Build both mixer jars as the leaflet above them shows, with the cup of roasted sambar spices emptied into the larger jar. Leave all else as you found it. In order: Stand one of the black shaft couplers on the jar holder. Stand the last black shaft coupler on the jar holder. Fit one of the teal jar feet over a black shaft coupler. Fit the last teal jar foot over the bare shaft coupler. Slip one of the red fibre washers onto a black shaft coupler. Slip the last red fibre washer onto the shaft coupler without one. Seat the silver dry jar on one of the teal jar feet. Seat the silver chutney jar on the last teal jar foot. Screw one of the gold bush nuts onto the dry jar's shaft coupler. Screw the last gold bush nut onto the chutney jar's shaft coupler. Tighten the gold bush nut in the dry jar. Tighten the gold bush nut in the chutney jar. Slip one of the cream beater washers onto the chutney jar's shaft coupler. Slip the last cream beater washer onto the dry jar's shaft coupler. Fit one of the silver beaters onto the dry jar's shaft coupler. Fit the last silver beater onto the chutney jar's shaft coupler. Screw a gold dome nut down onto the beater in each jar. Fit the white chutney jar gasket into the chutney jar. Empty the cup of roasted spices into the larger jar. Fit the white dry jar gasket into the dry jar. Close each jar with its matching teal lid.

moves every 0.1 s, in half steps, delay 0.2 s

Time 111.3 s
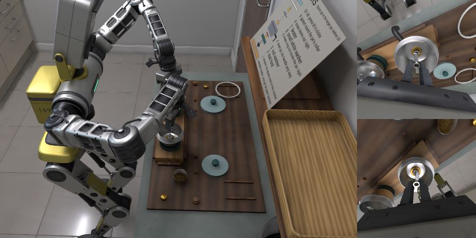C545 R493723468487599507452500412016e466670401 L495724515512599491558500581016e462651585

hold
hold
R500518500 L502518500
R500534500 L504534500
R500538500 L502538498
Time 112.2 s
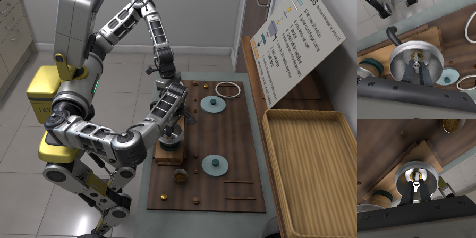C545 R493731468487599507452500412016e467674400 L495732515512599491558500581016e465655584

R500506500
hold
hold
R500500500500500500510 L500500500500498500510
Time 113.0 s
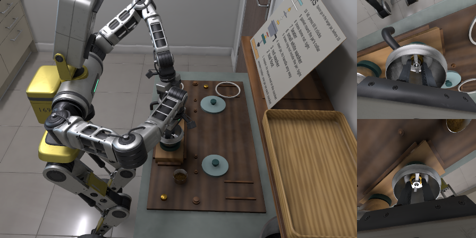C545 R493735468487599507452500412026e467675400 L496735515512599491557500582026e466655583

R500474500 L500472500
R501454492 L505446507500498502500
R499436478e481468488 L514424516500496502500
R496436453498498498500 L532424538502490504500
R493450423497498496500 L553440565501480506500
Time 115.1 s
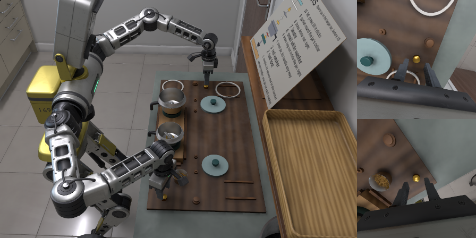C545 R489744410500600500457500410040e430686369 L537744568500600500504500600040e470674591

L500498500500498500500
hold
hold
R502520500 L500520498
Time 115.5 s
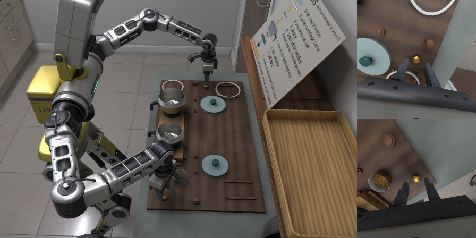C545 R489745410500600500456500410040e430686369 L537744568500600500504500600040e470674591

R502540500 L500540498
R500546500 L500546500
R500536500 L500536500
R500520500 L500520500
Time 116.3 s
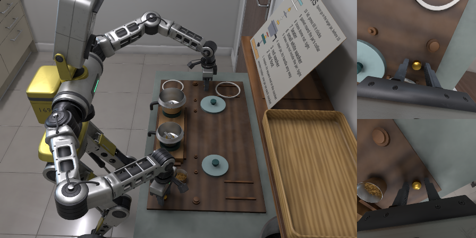C545 R489754410500600500456500410040e431688369 L537753568500600500504500600040e471678590

hold
hold
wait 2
R500480504500498500500 L497478496500498500500
R501458512500492500500 L489456489500492500500
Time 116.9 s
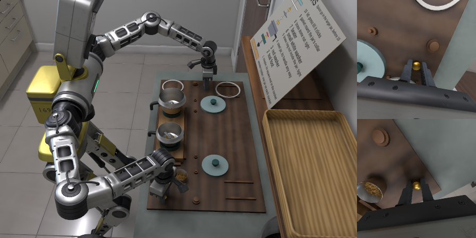C545 R489754410500600500456500410022e431688369 L537753568500600500504500600022e471678590

R502438532500478500500e517476508 L474434469500474500500
R505428557500462500500e534468516 L456426446500456500500
R507424577500446500500e547462524 L442424429500442500500
R507428590500438500500 L433430419500434502500
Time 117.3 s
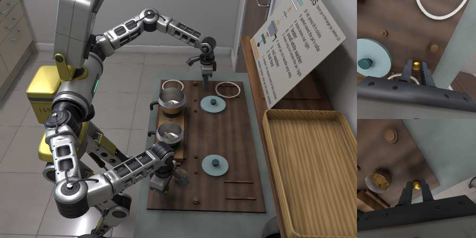C545 R490742416500600500471500404022e434684371 L532741561501600500486500599022e468670592

R508434598500434500500 L430436413500430502500
R510440602500430500500 L428442411500428502500
R510444604500428500500 L426446408498424502500
R509450606500428500500e566462566 L426452408498424500500
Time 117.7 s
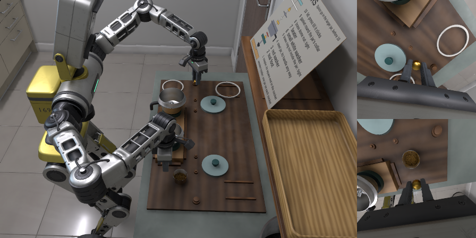C545 R491729434500600500512500401022e448676379 L519729546501600500446500584022e464658590

R508460604502428500500e562466572 L426460408500424500500
R508470600502432500500 L428470411500428502500
R508490584502442500500 L439488422498436502500
R506508565500454500500 L453506440498448500500
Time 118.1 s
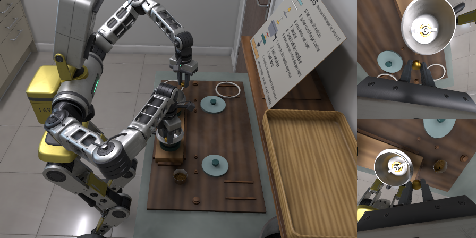C545 R493719456500600500561500421022e461669394 L504719526501600500410501543022e461647581

R503522539500474498500 L472520464500468500500
R502526516500490498500 L488524484
L497518496498496502500
R500506500
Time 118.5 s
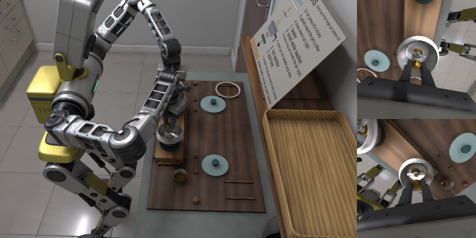C545 R493721468500600499581499441022e467671401 L495721516501600501401501513022e462644575

L500500500500500500500
L500500500
R500502498 L502502500
R500514498 L502516500
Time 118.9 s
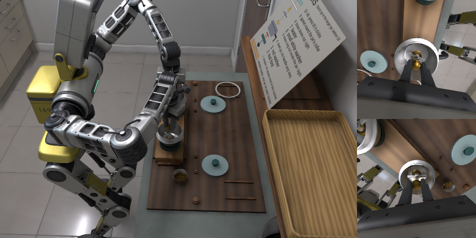C545 R494723468501600500581499441022e467671401 L495722515500600500401500513022e462644575

R500530500 L502530500
R500536500 L500536500
R500532500 L500532500
R500526500 L500526500
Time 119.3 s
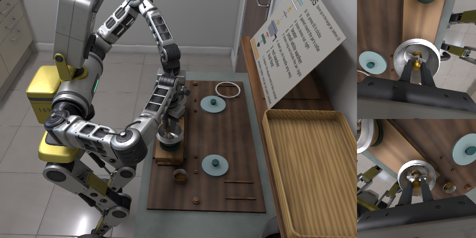C545 R494728468500600499581499441022e467674401 L495728515500600500401500513022e464646574

R500520500e500504498 L500520500
R500512500e498498498 L500510500
L500504500
hold
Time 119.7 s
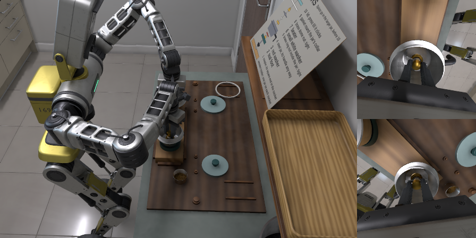C545 R494732468501600500581499441022e468675401 L495731515500600500401500513022e465647574

hold
R500504498500548502500
R500504498500598502500 L500504500500508500500
R500504500500620500500e498486502 L500504500500548500500
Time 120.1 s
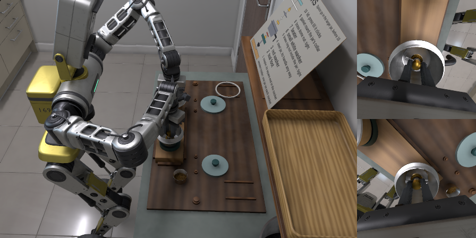C545 R494732468500600500573499432022e468674401 L495731515500600500401500513022e465647574

R500504500500620500500 L500504500500590500500
R500504500500620500500 L500504500500612500500
R500504500500622500500e496484503 L500504500500616500500e510526515
R500504500500622500500 L500504500500616500500
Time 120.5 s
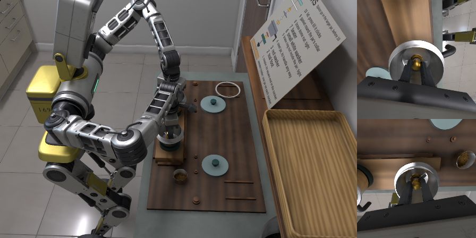C545 R494732468500600499495499400022e467672401 L495731515500600500421500562022e467651577

R500504500500622500500 L500504500500616500500
R500504500500622500500e496482503 L502504500500618500500
R500504500500622500500 L502504500500618500500
R500504500500622500500 L500504498500618500500
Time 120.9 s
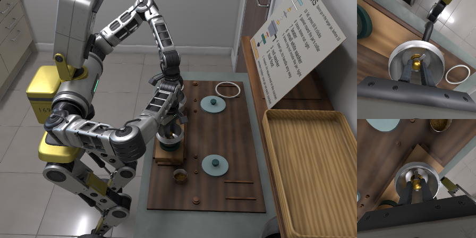C545 R494732468500600499420499440022e466668402 L495732515501600500494500600022e469656579

R500504500500622500500 L500504498500618500500e507522507
R500504500500620500500e493478505 L500504498500618500500
R500504500500620498500 L500504500500616502500
R500504500500622500500 L500504500500616502500
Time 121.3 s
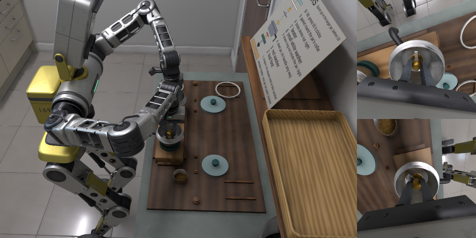C545 R494732468500600500406500534022e465664403 L495732515501600501578499563022e471661581

R500504500500622500500 L500504498500618502500e507522507
R502504500500622500500 L500504498500618500500
R502504500500622500500e492472513 L500504498500618500500
R502504500500622500500 L500504500500618502500
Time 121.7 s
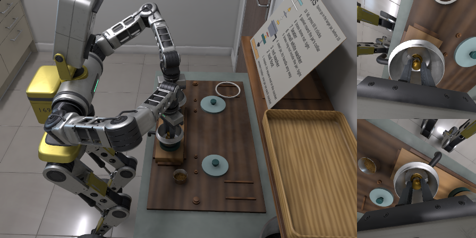C545 R493732468500600500456500590022e464660404 L495732515501600500600499494022e472665582

R500504500500622500500 L500504500500616502500e503516504
R500504500500622500500 L500504500500616500500
R500504498500622500500 L500504500500618500500
R500504498500622502500e491470521 L500504500500618500500
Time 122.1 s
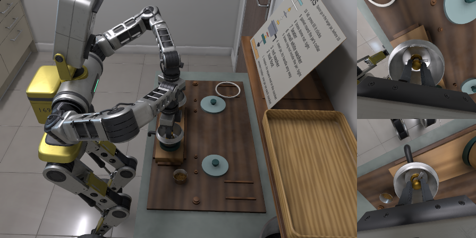C545 R493732468501600500541499591022e462654407 L495732515501600500562499421022e473669583

R500504498500622502500 L500504500500618500500
R500504500500622500500 L500504500500618500500e504514498
R500504500500614500500 L500504500502616500500
R500504498500572502500 L500504498500616500500
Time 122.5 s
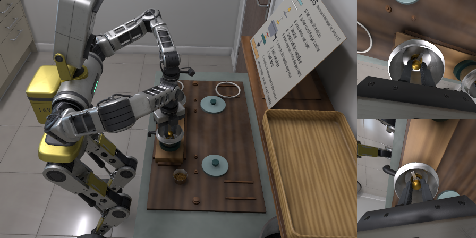C545 R494732468501600500596499527022e460648411 L495732515501600500481500402022e474673584

R500504498500528502500 L500504500500610500500e502512502
L500504500500572500500
hold
L500504500
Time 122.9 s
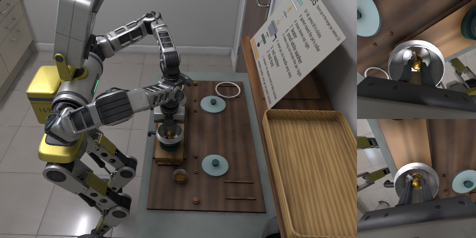C545 R494732468500600500600500495022e459646413 L495732515501600500421501439022e474675584

hold
R498504498498500500510 L500504500500500502510
hold
hold
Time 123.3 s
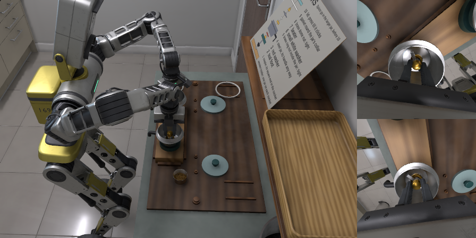C545 R493732468500600500600500495032e459646413 L495732515500600500421500439032e474675584

hold
L500500500500492500500
L500500500500454500500
R500500500500494500500 L500500500500410500500
